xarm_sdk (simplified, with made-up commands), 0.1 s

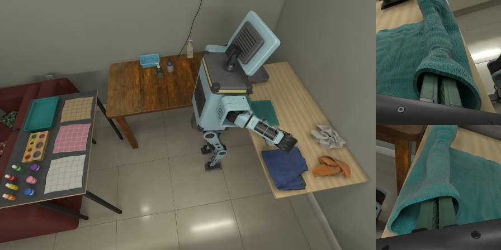R 306 -80 859, 0 91 -41, 87 20 44, 4. L 303 110 855, 1 -91 -41, -88 18 -43, 5. Base. Camera -337 -923 2207, 5 55 -83, 99 -15 -4
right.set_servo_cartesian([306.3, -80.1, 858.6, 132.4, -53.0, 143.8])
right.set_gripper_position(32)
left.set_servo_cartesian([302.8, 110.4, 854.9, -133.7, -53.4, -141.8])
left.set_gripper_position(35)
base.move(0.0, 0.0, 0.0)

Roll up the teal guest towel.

right.set_servo_cartesian([297.7, -80.5, 846.3, 137.3, -50.5, 139.9])
right.set_gripper_position(0)
left.set_servo_cartesian([294.3, 110.7, 842.7, -139.4, -50.9, -137.3])
left.set_gripper_position(0)
base.move(-0.1, -0.1, 0.0)
